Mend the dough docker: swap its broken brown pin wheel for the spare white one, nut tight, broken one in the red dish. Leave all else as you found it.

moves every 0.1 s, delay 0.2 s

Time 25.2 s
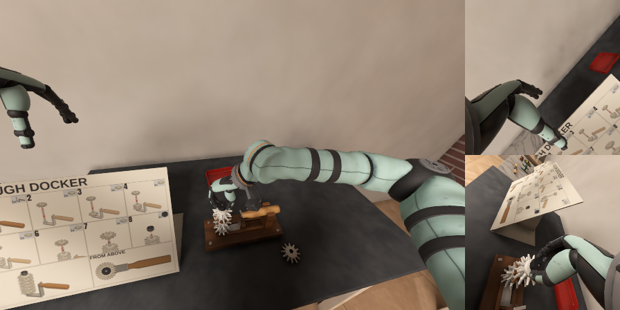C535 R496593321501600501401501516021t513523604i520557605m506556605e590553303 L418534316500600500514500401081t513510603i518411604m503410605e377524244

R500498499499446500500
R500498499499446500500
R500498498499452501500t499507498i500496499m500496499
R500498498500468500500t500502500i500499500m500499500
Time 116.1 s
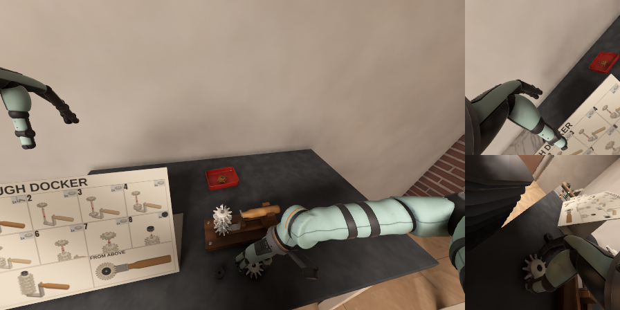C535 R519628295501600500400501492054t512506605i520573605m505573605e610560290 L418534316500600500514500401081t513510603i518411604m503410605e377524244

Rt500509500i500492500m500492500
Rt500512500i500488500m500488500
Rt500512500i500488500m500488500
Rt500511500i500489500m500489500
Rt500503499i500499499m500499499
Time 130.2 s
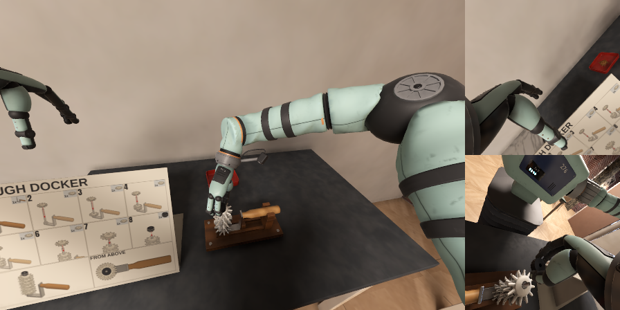C535 R495586318500600500457500410021t512523604i520556605m505557605e558517302 L418534316500600500514500401081t513510603i518411604m503410605e377524244

R502510504500491499500
R502507501
hold
R501499498501500500500
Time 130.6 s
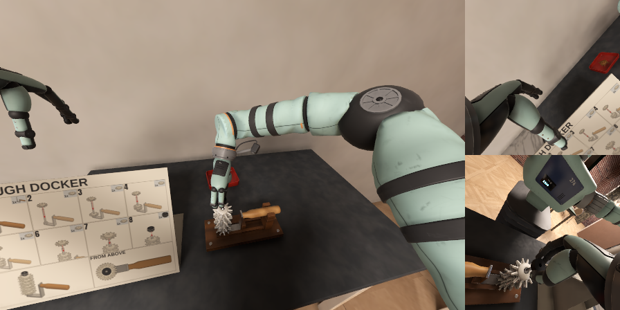C535 R495589322501600499470499405021t512523604i520556605m505557605e553521303 L418534316500600500514500401081t513510603i518411604m503410605e377524244

hold
hold
hold
hold
hold
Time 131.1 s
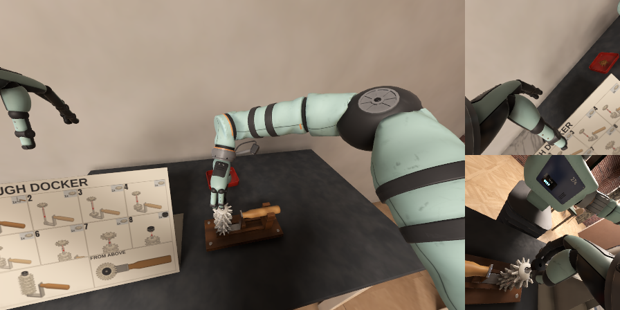C535 R495589322501600500470500405021t512523604i520556605m505557605e553520303 L418534316500600500514500401081t513510603i518411604m503410605e377524244

R503500500
R504501500500500501500
R504502500
R503503500
R501503500
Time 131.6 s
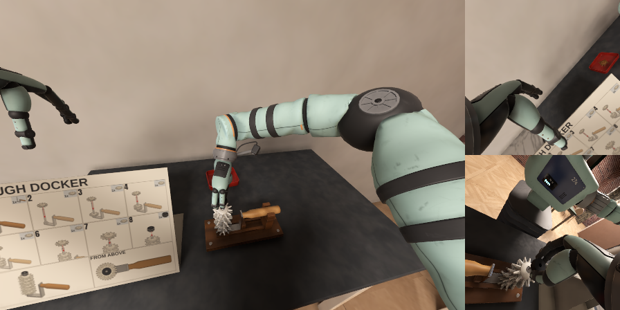C535 R496590322500600500470500405021t512523604i520556605m505557605e554521304 L418534316500600500514500401081t513510603i518411604m503410605e377524244

R501503499
R501503498
R501504499
R501499499
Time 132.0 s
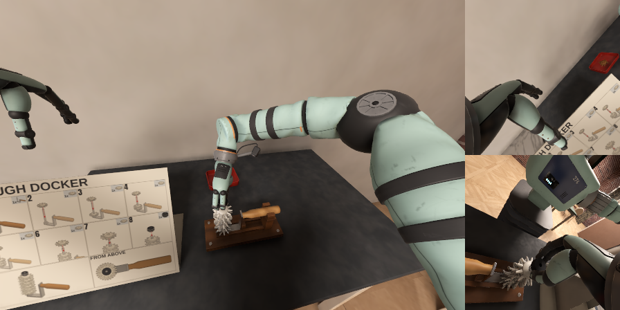C535 R496591322500600500470500405021t513523604i520556605m505556604e554522304 L418534316500600500514500401081t513510603i518411604m503410605e377524244

hold
hold
Rt502513497i498493499
hold
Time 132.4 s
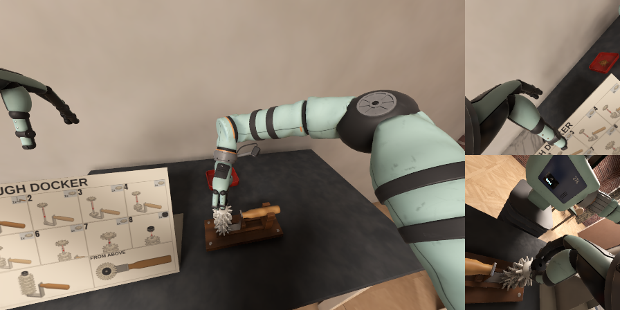C535 R496591322500600499470499405021t513523604i520556605m505556605e554522304 L418534316500600500514500401081t513510603i518411604m503410605e377524244

hold
hold
R501501500501501500500
R501503500
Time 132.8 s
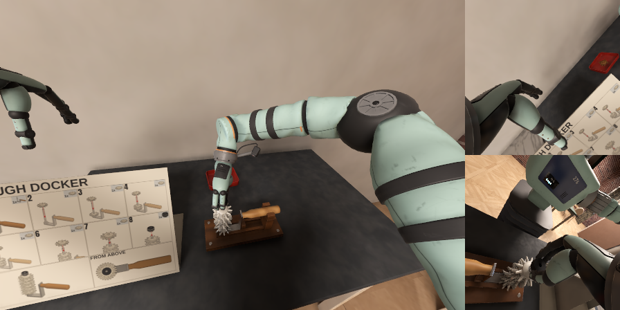C535 R496591322500600500470500405021t513523604i519556605m505556605e554522304 L418534316500600500514500401081t513510603i518411604m503410605e377524244

R501504499
R501505499
R501499500
R501498500
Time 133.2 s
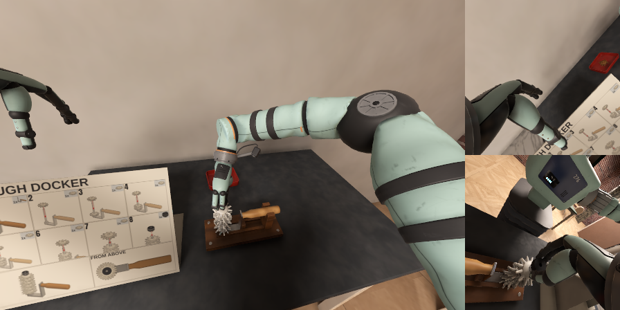C535 R496591323500600500469500405021t513523605i519556605m505556604e554522305 L418534317500600500514500401081t513510603i518411604m503410605e377524244

hold
hold
hold
Rt500513496i499493498m501495499
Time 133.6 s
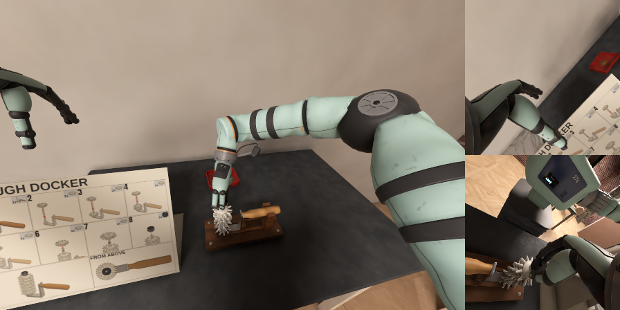C535 R496591322500600500469500405021t513523605i519556605m505556604e554522304 L418534316500600500514500401081t513510603i518411604m503410605e377524244

hold
R501498499
R501497499
R502497499
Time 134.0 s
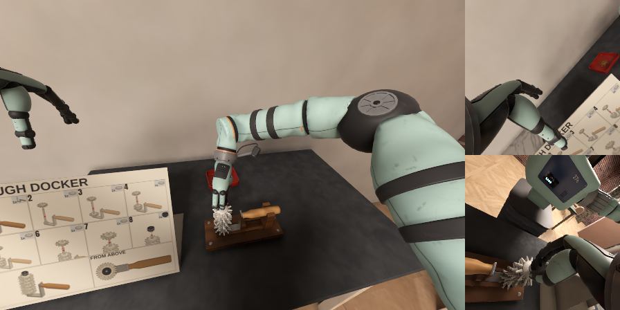C535 R496591322500600500469500405021t513523604i519556605m506557605e554522304 L418534316500600500514500401081t513510603i518411604m503410605e377524244

hold
R502498499500499500500
R501499499
hold
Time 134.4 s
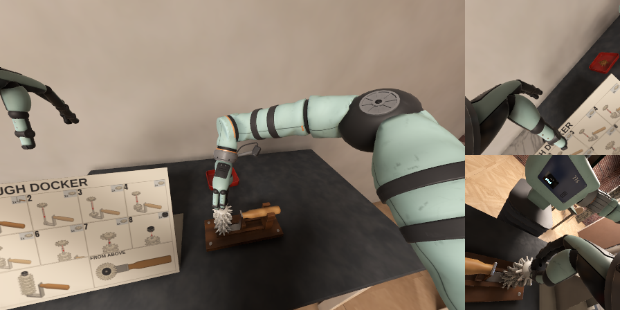C535 R496590323500600500470500405021t512523604i519556605m506557605e554521304 L418534316500600500514500401081t513510603i518411604m503410605e377524244

hold
hold
R501500498500501500500
R501502498
R501502499
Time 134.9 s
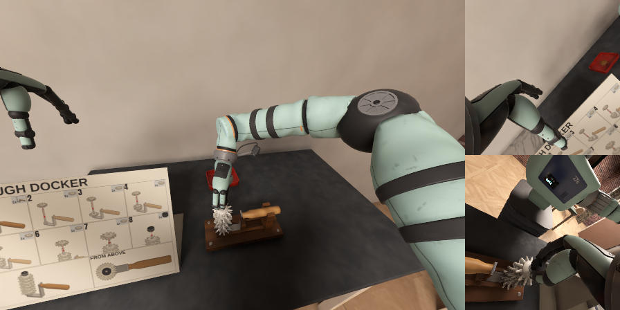C535 R496591322500600500469500405021t512523604i519556605m506557605e554522304 L418534316500600500514500401081t513510603i518411604m503410605e377524244

R502503499
R502504499
R501499499
hold
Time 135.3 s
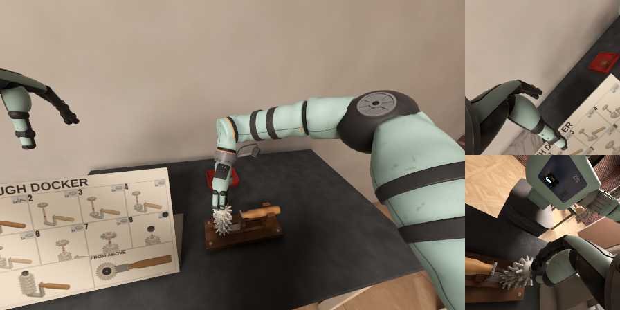C535 R496591323500600500469500405021t512523604i519556605m506556605e554522304 L418534316500600500514500401081t513510603i518411604m503410605e377524244

hold
hold
hold
hold
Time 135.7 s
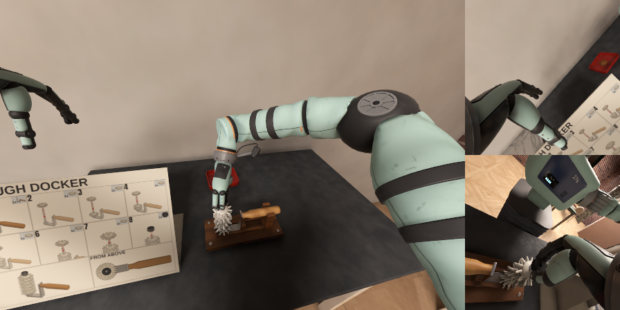C535 R496591322500600500469500405021t512523604i519556605m506557605e554522304 L418534316500600500514500401081t513510603i518411604m503410605e377524244

hold
R502501500
R502503500
R502504500
R502505500500499500500
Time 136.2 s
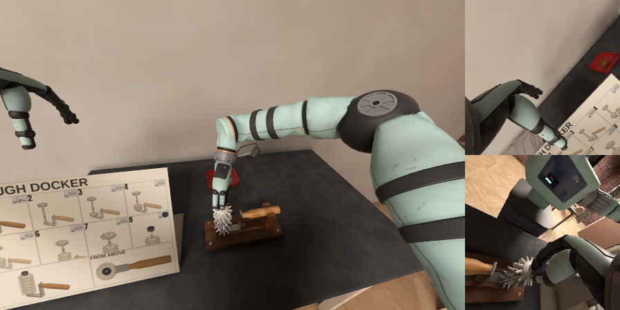C535 R496591323500600500469500405021t512523604i519556605m506557605e554522304 L418534316500600500514500401081t513510603i518411604m503410605e377524244

R502507500
R501499500500500500500
hold
R501496499t502510498i500495498m499494498
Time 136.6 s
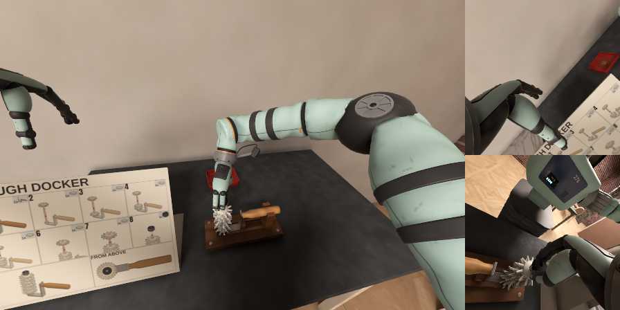C535 R496592323500600500470500405017t512525604i519554605m506556605e554523305 L418534317500600500514500401081t513510603i518411604m503410605e377524244

Rm499493498
Rt501509498
Rt500508498i500498500
R502500499i500499501m500498500
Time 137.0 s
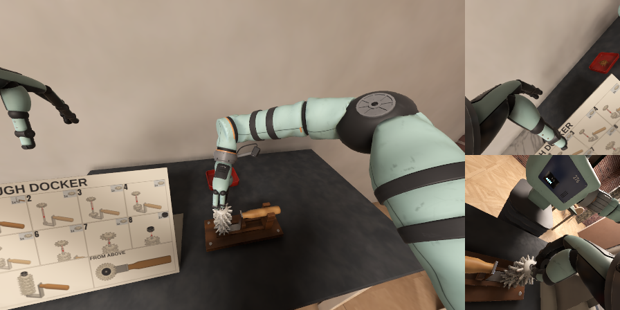C535 R496591323500600500470500405005t514532602i519549603m505551604e554522304 L418534316500600500514500401081t513510603i518411604m503410605e377524244

R502501499t499490503i501505502m500504502
R501502498i501505502
R501501498
hold
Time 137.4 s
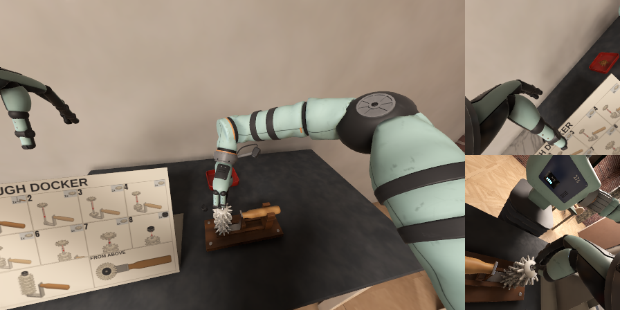C535 R496592323500600500470500405005t514533603i519550604m505551604e554523304 L418534316500600500514500401081t513510603i518411604m503410605e377524244

hold
hold
hold
hold
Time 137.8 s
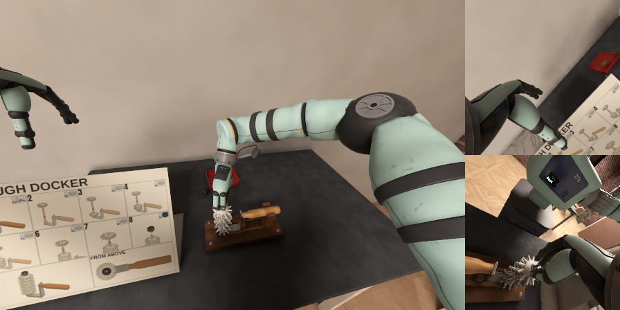C535 R496592322500600500470500405015t513525605i520553605m505553605e554523304 L418534316500600500514500401081t513510603i518411604m503410605e377524244

hold
R501500499
R501501499
R501501499
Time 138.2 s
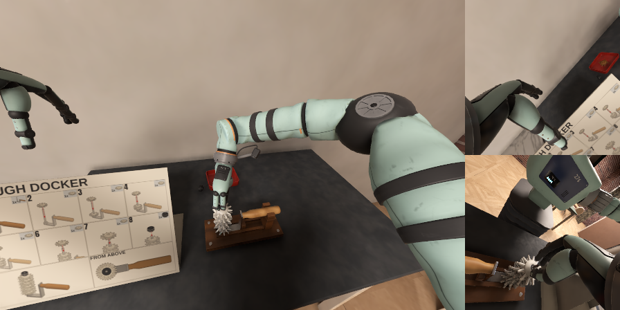C535 R496592322500600500470500405015t513525605i520553605m505553605e554523304 L418534316500600500514500401081t513510603i518411604m503410605e377524244

R501501499
hold
hold
hold
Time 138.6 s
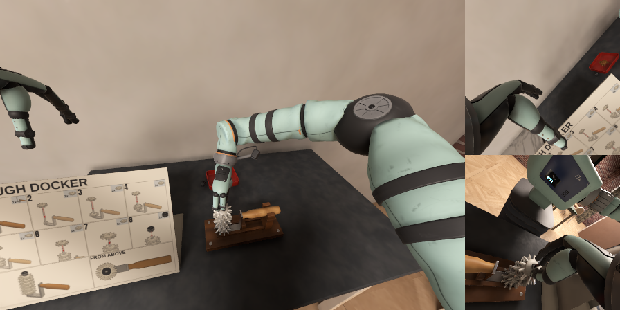C535 R496594322500600500470500405015t513525605i520553605m505553605e554523305 L418534316500600500514500401081t513510603i518411604m503410605e377524244

hold
hold
hold
R501499497500505500500t500499500i500501500m500501500
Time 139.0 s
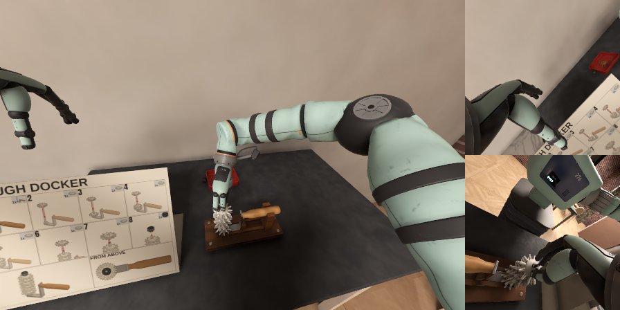C535 R496593323500600500470500405015t513525605i520553605m505553605e554523305 L418534316500600500514500401081t513510603i518411604m503410605e377524244

R500498496500513500500
R501498497501529500500
R502499499501544501500
R502499499500551501500
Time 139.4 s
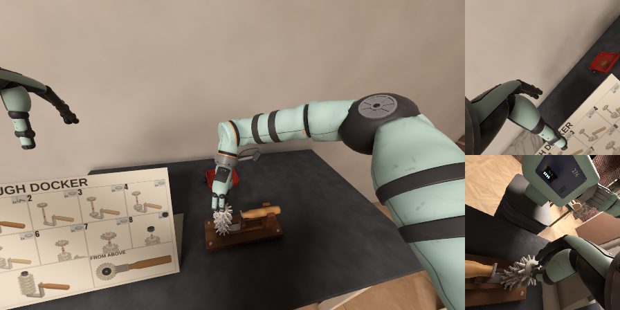C535 R496593322501600500455500411017t513525605i520554605m505554605e560522304 L418534316500600500514500401081t513510603i518411604m503410605e377524244

R501498499500553501500e525477485
R500498499500553501500
R500498498500552500500
R500498498500552500500
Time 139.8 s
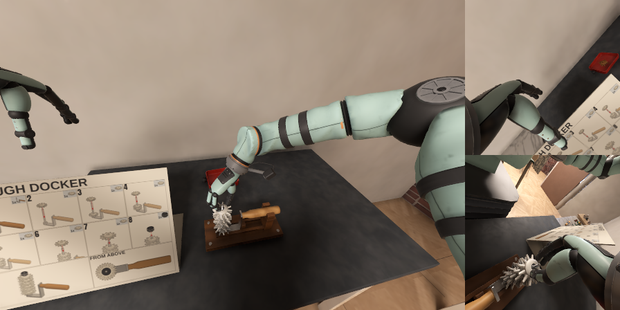C535 R495594322500600501405500468017t513524605i520554605m505554605e570511297 L418534316500600500514500401081t513510603i518411604m503410605e376524244

R500499498500552501500
R501498499501548500500
R502498500501544500500e448473471
R501498501501545500500e450483473
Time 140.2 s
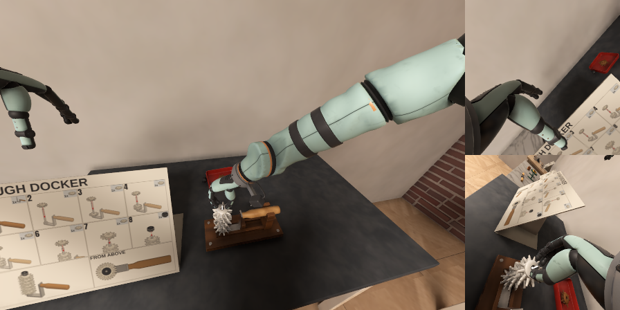C535 R495594321499600499411500545017t513524605i520554605m505554605e556494285 L418534316500600500514500401081t513510603i518411604m503410605e377524244

R502499500501548499500e446489470
R503500499501551499500e441495467
R502498500501551499500e447502471
R501498499500543499500t500495500i500505500m500505500e469506487
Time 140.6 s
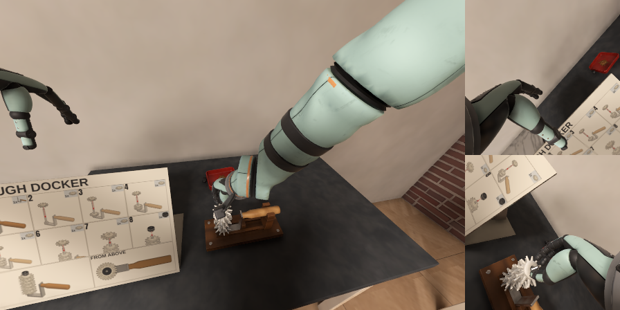C535 R495594322499600500462500593017t513524605i520554605m505554605e534488272 L418534316500600500514500401081t513510603i518411604m503410605e377524244

R501500497500527499500t500493500i500507500m500507500e490507503
R502500498500511499500e504505510
R502499499500498500500e513503514
R502499499500483500500e533503525
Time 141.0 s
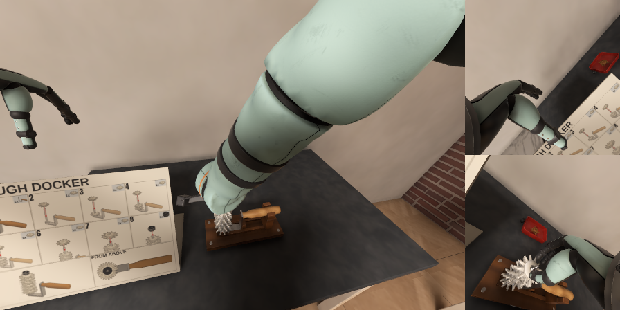C535 R496594322500600500515500599027t513520605i520559605m505559605e528490271 L418534317500600500514500401081t513510603i518411604m503410605e378524245

R501498498500464500500e565512544
R500499498499451500500e587528553
R502499501500448501500e579532539
R503499502501449501500
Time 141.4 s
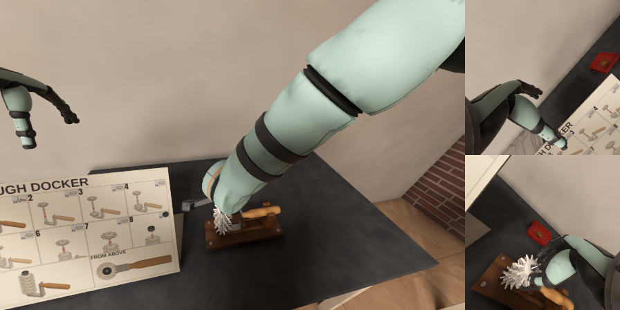C535 R496593321500600499477501597031t513518605i520561605m505561605e554496287 L418534317500600500514500401081t513510603i518411604m503410605e377524244

R501499498500451501500e510498497
R498498498500454501500e471480484
R498496499501460502500
R501497498500464500500e485502502
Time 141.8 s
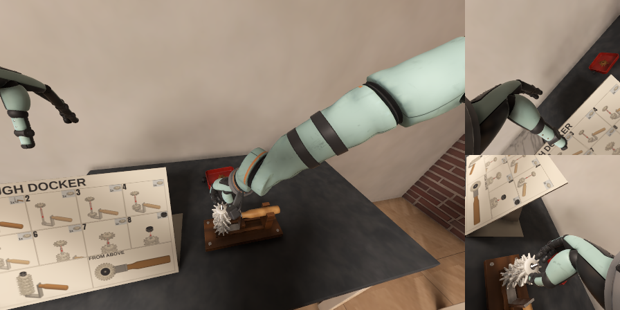C535 R495593322500600500416500555031t513518605i520561605m505561605e559496286 L418534316500600500514500401081t513510603i518411604m503410605e376524243

R502499500499465500500e497511511
R503500500499458500500e505521519
R502499499500451500500e510531526
R502499499500449500500e508539529
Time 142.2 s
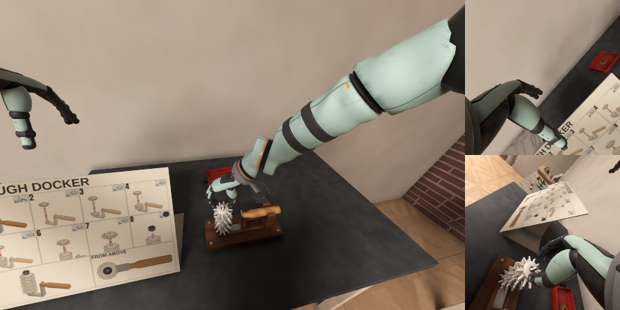C535 R495593322499600501400499499031t513518605i520561605m505561605e558500291 L418534317500600500514500401081t513510603i518411604m503410605e377524244

R502499500500448499500e499541527
R501499500500448499500
R500498499500451500500t500504500i500497500m500498500
R499499498500466500500t500506500i500495500m500495500
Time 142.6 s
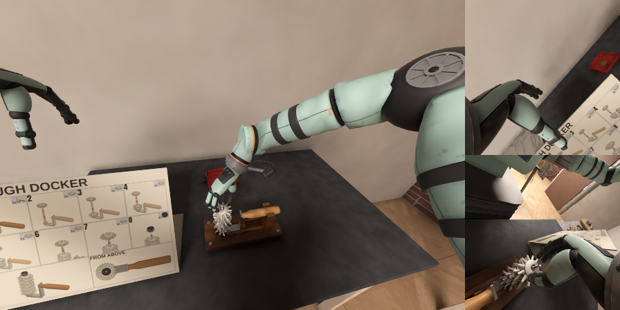C535 R496593322500600501431501428031t513518605i520561605m505561605e557515301 L418534316500600500514500401081t513510603i518411604m503410605e377524244

R499499498499483500500i500495500
R501498498499497500500t500504500i500495500m500495500
R501498498500510500500t500503500i500498500m500499500
R501499499501528500500t500507498i500497499m500497499
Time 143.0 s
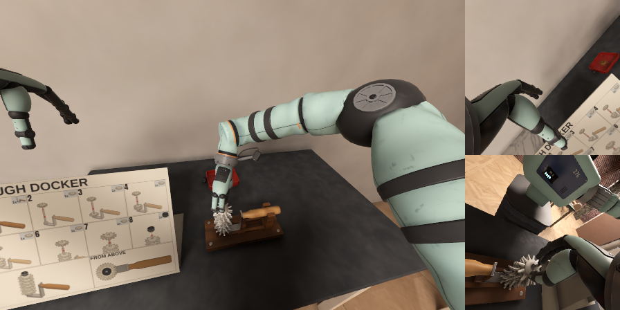C535 R496593322500600500467500406021t513523605i520557605m505557605e551518302 L418534316500600500514500401081t513510603i518411604m503410605e377524244

R501499499501544500500t500501500i500499500m500499500e526484493
R502498498500551501500t500499500
R501498498500553501500
R501498499500553501500
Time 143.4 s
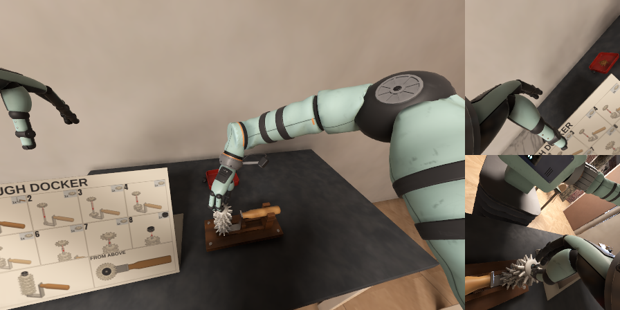C535 R496594322501600501426501433015t513527604i520554605m505554605e561512299 L418534316500600500514500401081t513510603i518411604m503410605e377524244

R501498499500553501500
R500498499500552501500
R500498499500553500500
R501498499500553500500
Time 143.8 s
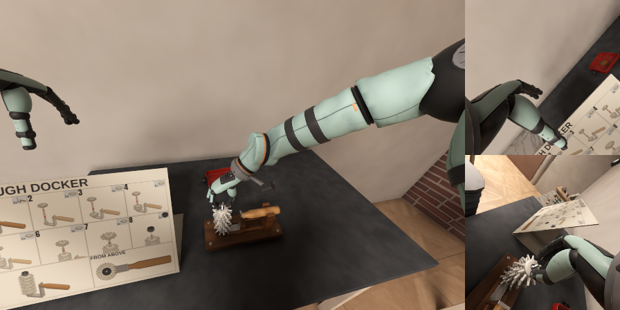C535 R495594322500600500400500507017t513525604i520554605m505554605e564500291 L418534316500600500514500401081t513510603i518411604m503410605e377524244

R501498499501552500500
R501498500501552500500e449484473
R502498500501553499500e451492476
R502499500501553499500e457499482
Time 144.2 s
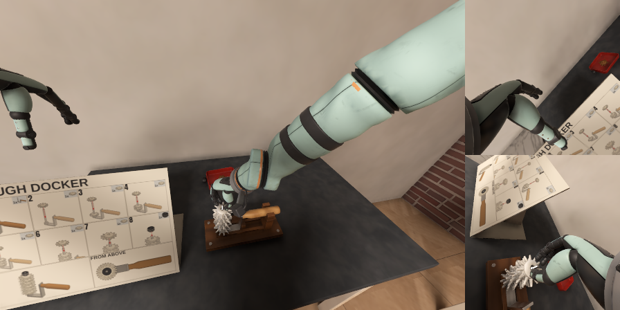C535 R495593322499600499436500577017t513524604i520554605m505554605e546490279 L418534317500600500514500401081t513510603i518411604m503410605e377524244

R502499499500550499500t500497500i500503500m500503500e469506494
R502500497500535499500t500493500i500507500m500507500e485508503
R502500497500518499500e495507507
R501499499500508499500m500504500
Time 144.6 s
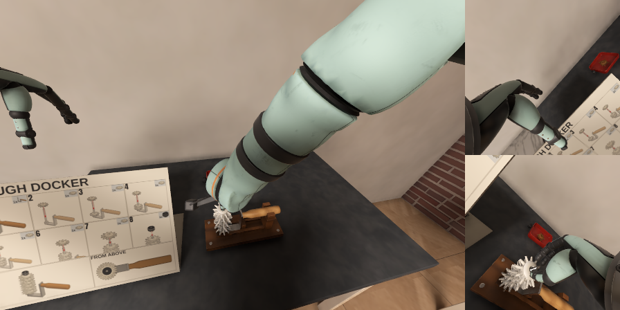C535 R496593322499600500506500600020t513523604i520555605m505556605e534491276 L418534317500600500514500401081t513510603i518411604m503410605e377524244

R501498499
hold
hold
R501499499500495501500e512504510
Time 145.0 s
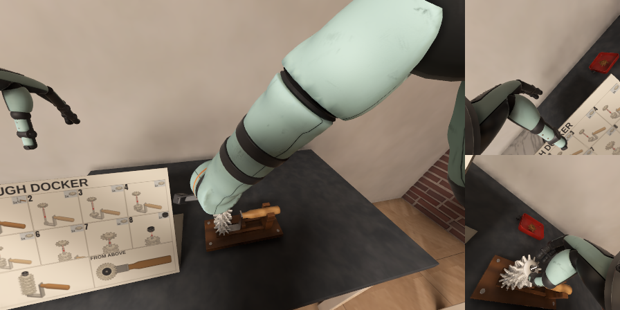C535 R496594322500600500518500598030t513518604i520561605m505561605e533492276 L418534317500600500514500401081t513510603i518411604m503410605e377524244

R501499500500487501500e527507521
R502500500500470500500e554517536
R501499500500455500500e571525539
R502499500500450501500
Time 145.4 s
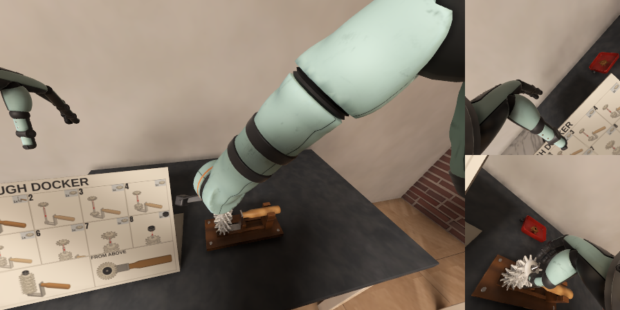C535 R496594322500600500501500600031t513518604i520561605m505561605e547495285 L418534317500600500514500401081t513510603i518411604m503410605e377524244

R502498499500449501500
R501498498500455501500e527508504
R501499498500463501500e498491493
R499499498500467501500
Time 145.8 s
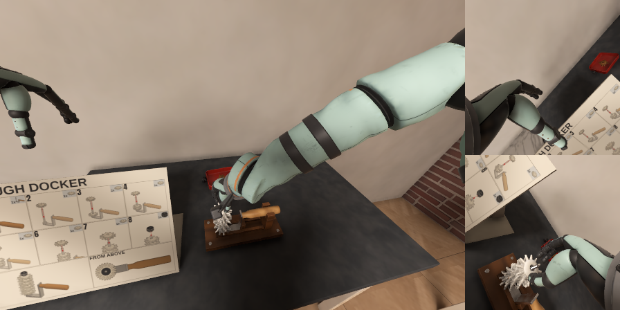C535 R495593322500600500433500574031t513518604i520561605m505561605e567502291 L418534316500600500514500401081t513510603i518411604m503410605e376524243

R499497500501472501500e459480483
R500496501501477501500e482496496
R502500499499478500500e495505505
R503500500500479500500
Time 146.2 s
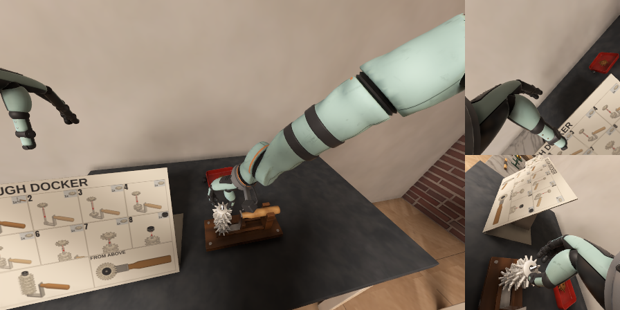C535 R495593322499600501406499535031t513518604i520561605m505561605e557495286 L418534316500600500514500401081t513510603i518411604m503410605e377524244

R503499499500479500500e498508508
R500498498500469500500e503516515
R499498498500456500500e508527523
R501499499500449500500e509537528
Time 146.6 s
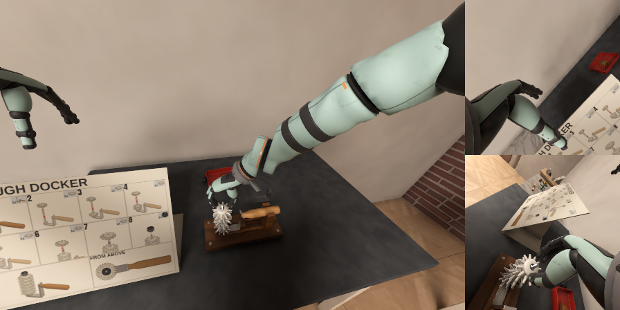C535 R495593322499600500400499500031t513518604i520561605m505561605e556499290 L418534317500600500514500401081t513510603i518411604m503410605e377524244

R502500501500448500500e502541528
R502499501500449500500
R501498499500450500500t500502500i500498500m500499500
R499498498500462500500t500505500i500495500m500495500
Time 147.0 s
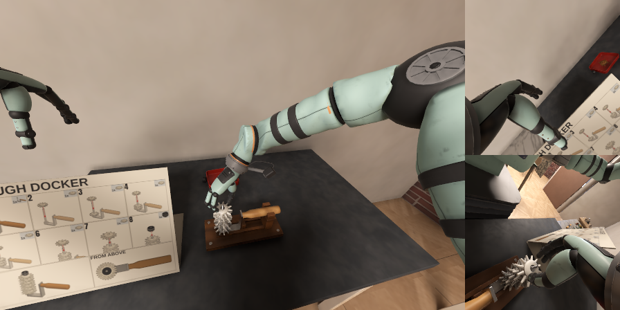C535 R496594322500600500428500430031t513518604i520561605m505561605e556514300 L418534317500600500514500401081t513510603i518411604m503410605e377524244

R499499498500479500500i500495500
R500499498500495500500t500504500i500495500m500495500
R501499499500507500500t500501500i500499500m500499500
R502499499500524501500t500505499i500497499m500498499
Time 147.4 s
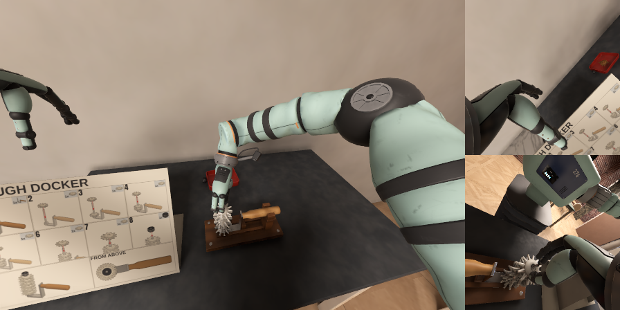C535 R496594322500600500468500405022t513522604i520557605m505557605e550518302 L418534316500600500514500401081t513510603i518411604m503410605e377524244

R501498499500542501500t500502500i500499500m500499500
R501498498500551500500t500503499i500497499m500498499
R501498498500552500500t500507498i499496499m500496499
R501498498500553501500t500499500i500501500m500501500
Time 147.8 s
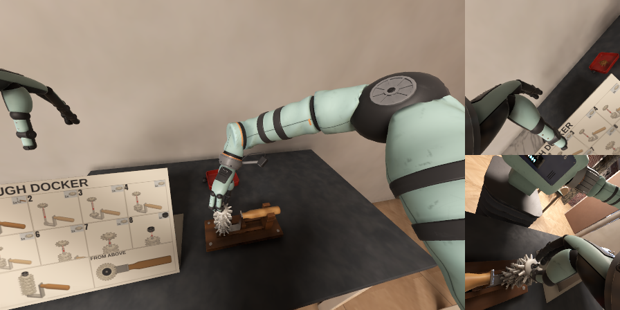C535 R495594322500600500429500430017t513525604i520554605m505555605e560512299 L418534316500600500514500401081t513510603i518411604m503410605e377524244

R501498499500553501500t500503500i500499500m500499500
R500498499500553501500t499496502i501503501m500502501
R500498499500553501500
R501498499500553500500
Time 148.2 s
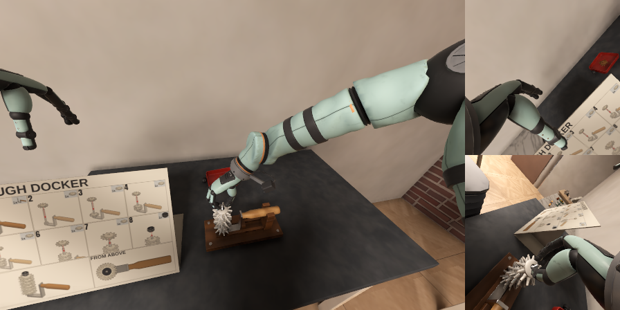C535 R495594322500600500400500503013t513527603i520553605m505554604e564501291 L418534317500600500514500401081t513510603i518411604m503410605e377524244

R501498499501552499500t500499500
R501498499501553500500e448482472
R501498500501553500500e449490474
R502499500501553499500e453497478
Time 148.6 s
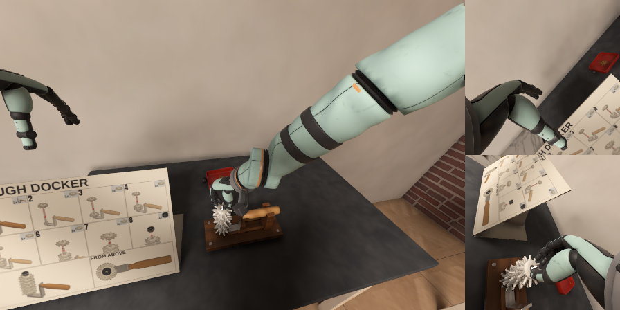C535 R495594322499600499433500574017t512525605i520555605m505555605e547491280 L418534317500600500514500401081t513510603i518411604m503410605e377524244

R502499500501552499500t500498500i500501500m500501500e464504489
R502499498500538499500t500493500i500507500m500507500e482507501
R502500497500521499500e495507507
R502500498500506499500m500505500e507506511
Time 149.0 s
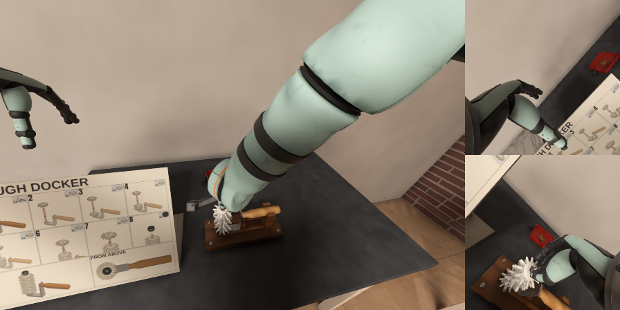C535 R495593323499600501503499600019t512524605i520555605m505555605e533491275 L418534317500600500514500401081t513510603i518411604m503410605e377524244

R502499498500493500500e519506516
R501499498500475500500e547512532
R501499499500458500500e569522541
R503499501500450501500
